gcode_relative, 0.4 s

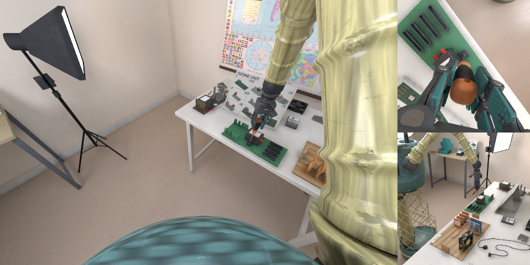R 701 -347 199, 5 0 -100, 15 99 1, 31. Camera 131 -4 731, 70 -4 -72, -5 -100 0

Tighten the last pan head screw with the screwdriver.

G91 G1 X0.0 Y-0.1 Z7.0 A0.0 B0.0 C0.5 S21.7
